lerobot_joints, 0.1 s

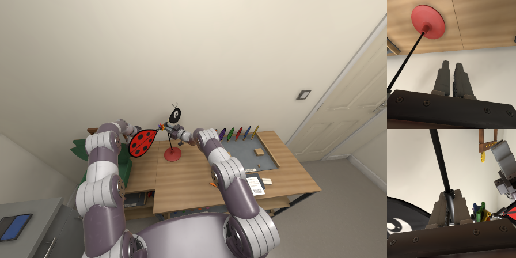R joints -10 72 8 63 -44 -62 24, 707 67 321, 67 74 1, -74 67 0, 14. L joints 11 61 6 56 33 43 -60, 681 221 264, 37 -31 -88, 48 87 -11, 12. Torso joints 853. Base. Camera 26 -13 933, 71 -12 -69, -17 -99 0
{"right_j1.pos": -10.2, "right_j2.pos": 71.8, "right_j3.pos": 8.4, "right_j4.pos": 63.2, "right_j5.pos": -44.0, "right_j6.pos": -62.4, "right_j7.pos": 24.1, "right_grip.pos": 15, "left_j1.pos": 10.6, "left_j2.pos": 61.4, "left_j3.pos": 6.0, "left_j4.pos": 55.8, "left_j5.pos": 33.3, "left_j6.pos": 42.7, "left_j7.pos": -60.3, "left_grip.pos": 13, "t1.pos": 852.8, "forward.pos": 0.0, "left.pos": 0.0, "turn_left.pos": 0.0}

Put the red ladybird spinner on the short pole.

{"right_j1.pos": -10.2, "right_j2.pos": 74.7, "right_j3.pos": 8.4, "right_j4.pos": 61.0, "right_j5.pos": -43.6, "right_j6.pos": -62.8, "right_j7.pos": 23.5, "right_grip.pos": 0, "left_j1.pos": 10.6, "left_j2.pos": 61.4, "left_j3.pos": 6.0, "left_j4.pos": 55.8, "left_j5.pos": 33.3, "left_j6.pos": 42.7, "left_j7.pos": -60.3, "left_grip.pos": 13, "t1.pos": 852.8, "forward.pos": 0.0, "left.pos": -0.1, "turn_left.pos": 0.0}
